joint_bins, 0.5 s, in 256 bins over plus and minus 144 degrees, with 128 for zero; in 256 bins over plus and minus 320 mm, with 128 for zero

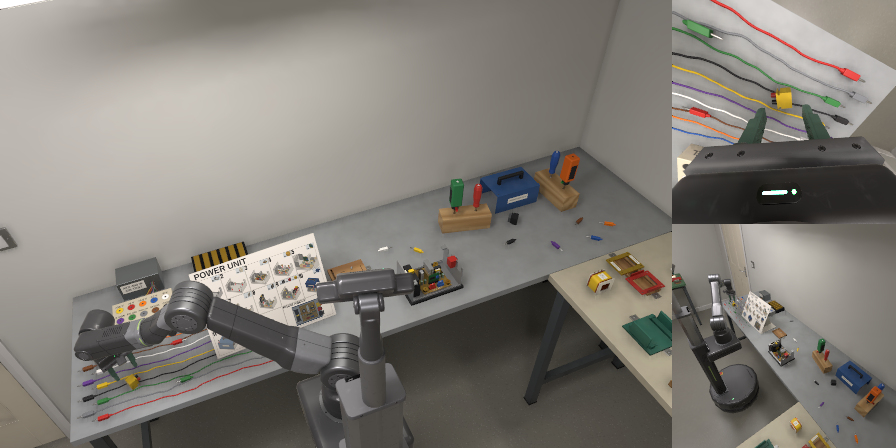R joints -67 63 45 0 71 39, 387 611 86, 0 0 -100, -47 88 0, 52. Torso joints 503. Base. Camera -722 204 1470, 71 -20 -67, -34 -94 -8

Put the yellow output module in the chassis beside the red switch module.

128 130 129 128 125 128 97 128 128 128 128
